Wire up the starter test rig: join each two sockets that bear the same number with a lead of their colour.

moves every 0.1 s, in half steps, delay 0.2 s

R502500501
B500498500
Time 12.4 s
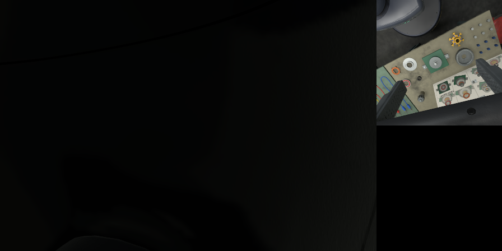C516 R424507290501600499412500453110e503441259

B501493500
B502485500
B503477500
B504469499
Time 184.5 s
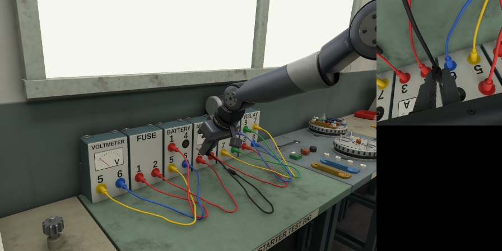C516 R515582456467584542421500438012e585493375

hold
R502498500
hold
hold
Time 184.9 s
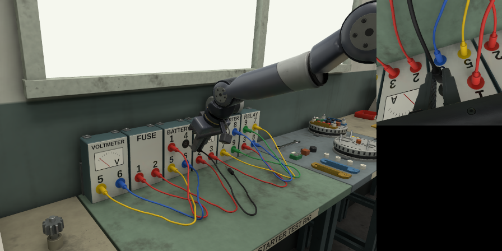C516 R510581458467584542421500438012e582495376

R499498504
R496498507
R495498512
R491496513
R489498515
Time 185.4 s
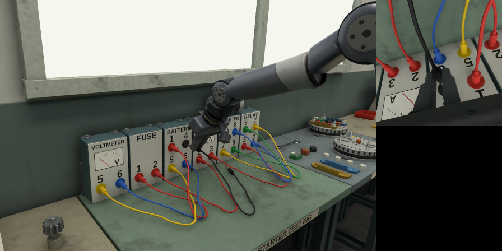C516 R509581459467584542421500438012e582495377

R489500515
R488498517
R486496520
R483498523
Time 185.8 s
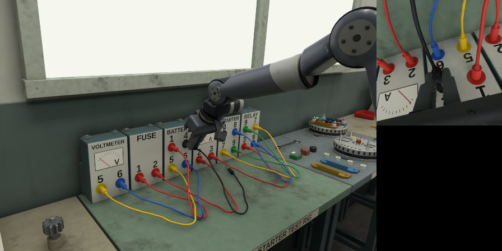C516 R507581462467584542421500438012e580497379

R483498525
R482498525
R480496528
R485496522
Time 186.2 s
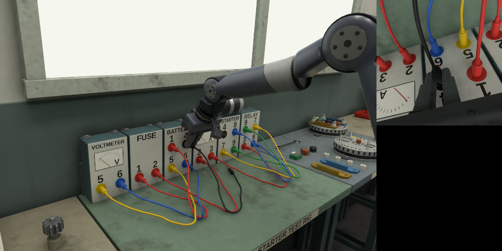C516 R505581465468586541421500438012e577499382

R491496515
R497496505
R505496497
R505496495
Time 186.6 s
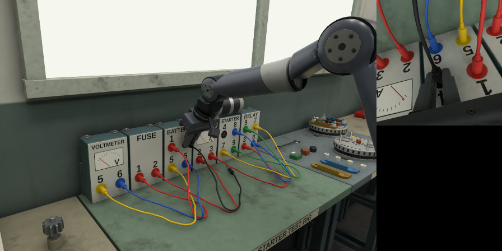C516 R504581466468586541421500438012e576500384

hold
hold
hold
R505496497500502500512
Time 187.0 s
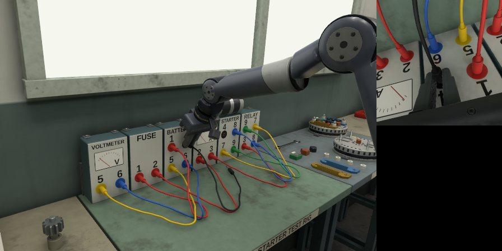C516 R504581466467584542421500438012e577499383

hold
hold
hold
hold
hold
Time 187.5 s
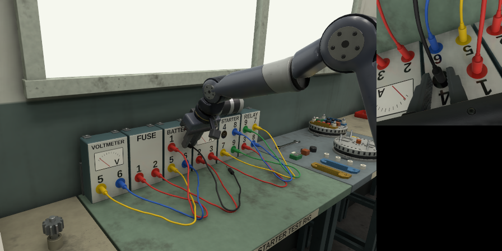C516 R504581466467584543421500439024e577499382

R508486492
R521472484
R549468490500508500500
R579474501500518502500
R598488515500522502500
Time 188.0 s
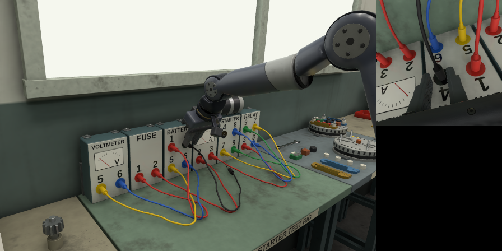C516 R506578464468585542421500439024e579498380

R605504525500526500500
R597528527500526500500
R586548524500526500500
R566564517500524500500
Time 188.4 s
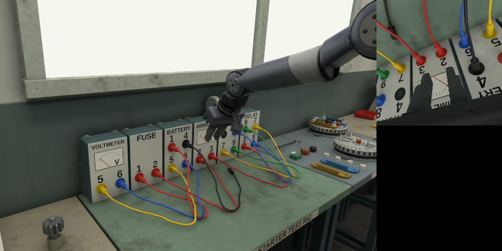C516 R525576467474584547412500452024e588493376

R546572509502522500500
R528560503502516500500
R517538502500510500500
R510518500
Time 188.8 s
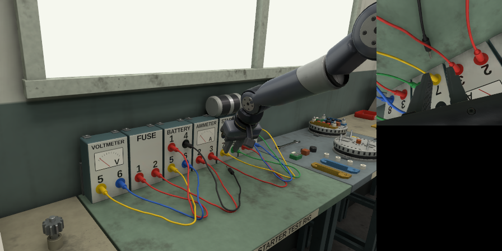C516 R540589471483584552405500468024e589494380

hold
hold
hold
R504512507500504500482
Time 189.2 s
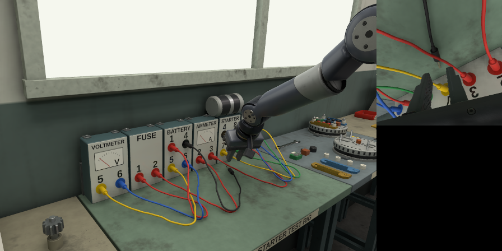C516 R542594471485584552404500473024e588495382

R506526517500508500500
R504536524500508500500
R499536523500506500500
R500526515
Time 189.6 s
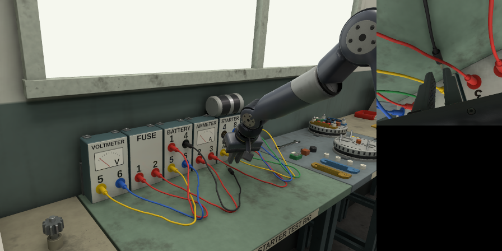C516 R543598473487584553403500476010e587496384

R500512506
R498502492
R495500481
R496498484
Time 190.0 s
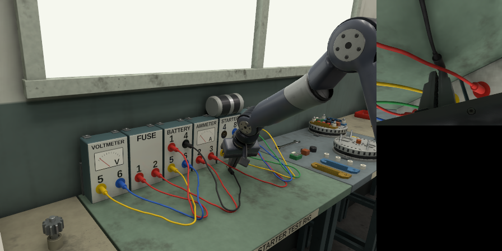C516 R542603476488584553402500478002e584500389

R499498494500502500522
hold
hold
hold
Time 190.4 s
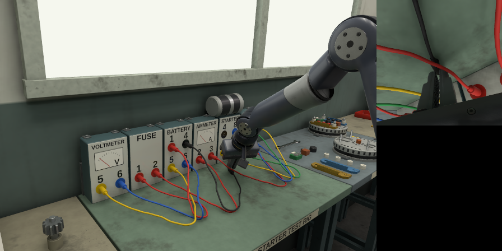C516 R541603474489584553402500479009e584499387

hold
hold
R502500500
R502506500
R501514498
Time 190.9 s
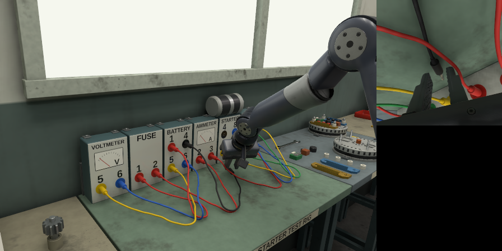C516 R541603474489584553402500479024e584499387

R501514498
R502512500
R502508500
hold
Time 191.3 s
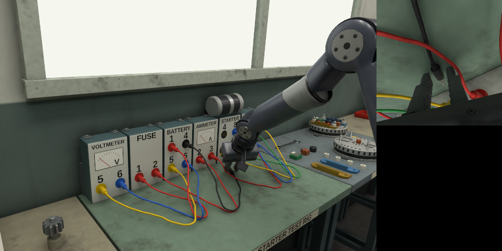C516 R541606474489584553402500479024e583500388

hold
hold
R500500500500498500476
hold
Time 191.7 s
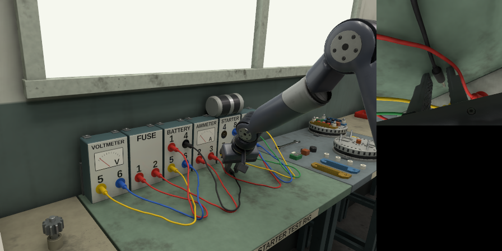C516 R542606474489584553402500479024e583500389

hold
R501498498
hold
hold
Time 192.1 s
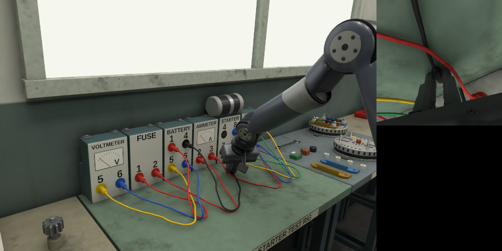C516 R541607474488584553402500478013e583501389

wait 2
R502482500
R502462500500496500500
R505442503500482500500
R510432506500470500500
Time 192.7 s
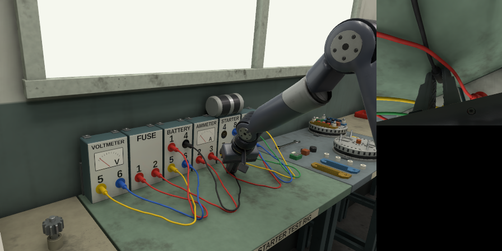C516 R541605474488584553402500478012e583500389

R518430514500464500500
R524430523500462500500
R522440530500464500500
R517448535500466500500
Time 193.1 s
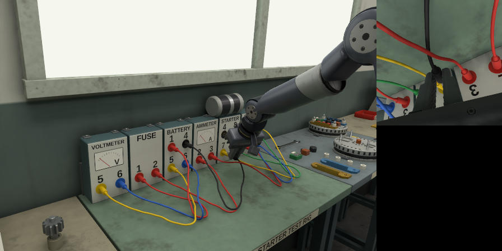C516 R543592476478584550408500460012e590495384

R504468532500476498500
R492484527500488498500
R491496515500496500500
hold
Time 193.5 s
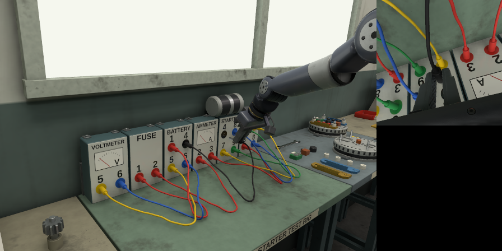C516 R546581483467584543420500440012e595495386

R502498500
hold
hold
R497498505
R494498510
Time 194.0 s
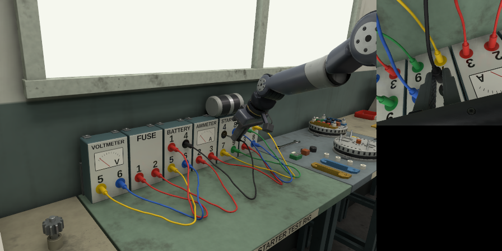C516 R545581485467584542421500438012e594496388

R490498511
R491498513
R489498513
R489498515
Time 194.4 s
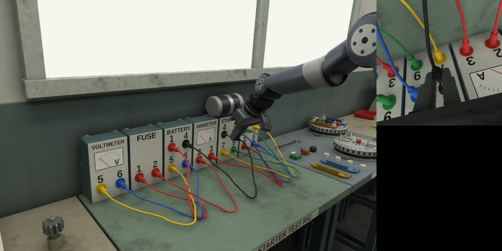C516 R544581486467584542421500438012e593497389

R488498517
R484498520
R483498523
R483498525
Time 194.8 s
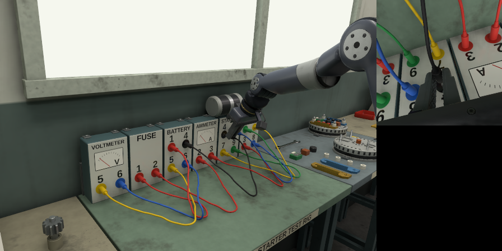C516 R541581490467585542421499438012e591500392

R482498527
R479498530
hold
R491496515
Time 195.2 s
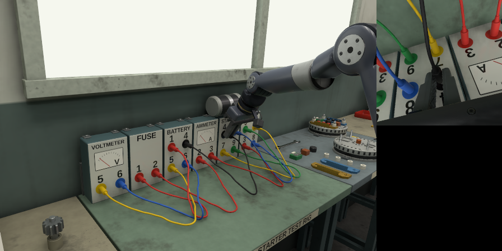C516 R539581492468586540422499438012e590502395

R499496504
R505496497
R505496495
R505496495
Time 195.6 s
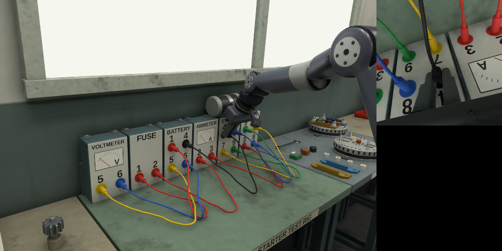C516 R538581493467585540421499438012e589503396

hold
hold
R505496497502500500511
hold
hold
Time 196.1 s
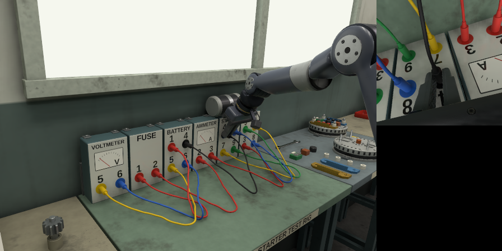C516 R538581493467585542421500438012e590502395

hold
hold
hold
R504488493500500500517
R507474488
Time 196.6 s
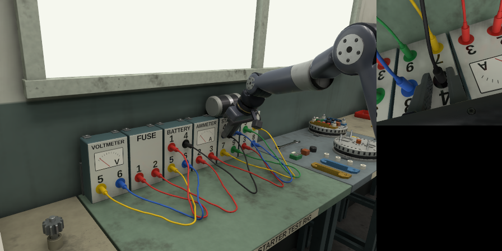C516 R539581493467584542421500438023e590501394

R516454480498500499500
R524442471495500497500
R533434459495500497500
R543434448495500497500
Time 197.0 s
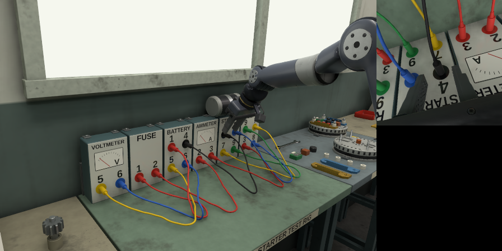C516 R541574490468585541421500438040e591499391

R549436440495500495500
R550440436495500495500
R550440434493500496500
R550442436493500496500
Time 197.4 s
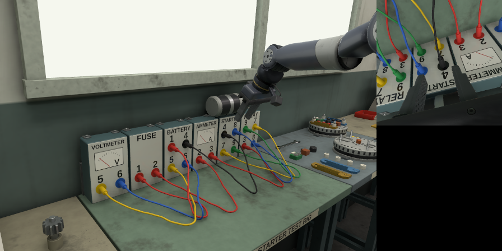C516 R550560479470587538421500438040e597492380

R547448441495500495500
R541454449495500495500
R530466462
R519480477498500499500
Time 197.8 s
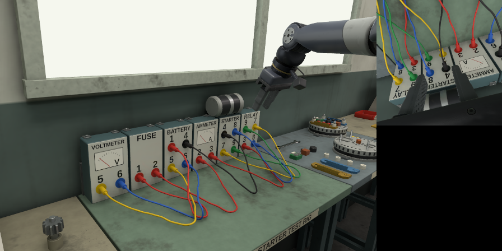C516 R560548465473590535421500438040e604487366

R510490489
R503496497
hold
hold
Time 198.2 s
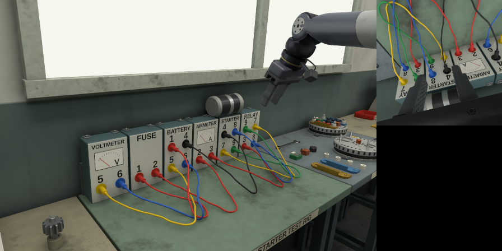C516 R564544461474591533421500438040e606486361

hold
hold
hold
hold
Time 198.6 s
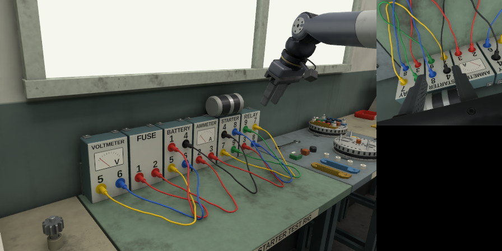C516 R564544461474591533421500438040e606486361

hold
hold
hold
hold
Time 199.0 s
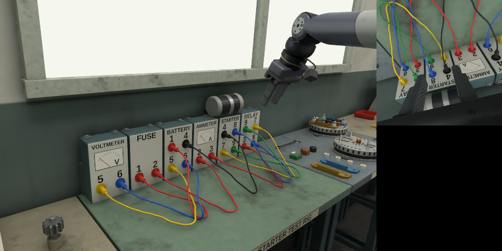C516 R563544461474591533421500438040e606486361

done
